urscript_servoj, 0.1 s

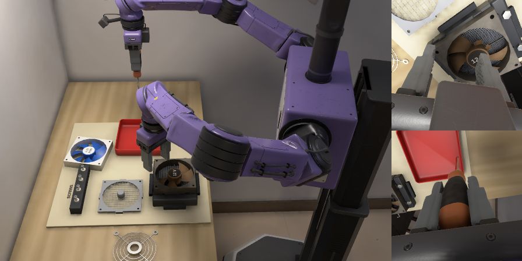R joints 115 16 82 59 -23 -128 -105, 586 -96 265, -1 1 -100, 24 -97 -1, 30. L joints 135 42 50 114 -39 -85 50, 451 171 126, 1 0 -100, -51 -86 -1, 56. Torso joints 712. Camera 187 992 948, 14 -76 -64, -98 -20 2
servoj([2.0063, 0.2840, 1.4352, 1.0269, -0.4005, -2.2263, -1.8358]) # right
rq_move(174) # right
servoj([2.3490, 0.7343, 0.8651, 1.9935, -0.6767, -1.4901, 0.8782]) # left
rq_move(104) # left
set_torso([0.712])

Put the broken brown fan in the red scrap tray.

servoj([2.0062, 0.2832, 1.4353, 1.0262, -0.4015, -2.2257, -1.8360]) # right
rq_move(200) # right
servoj([2.3999, 0.7281, 0.8749, 2.1308, -0.6689, -1.4497, 0.9810]) # left
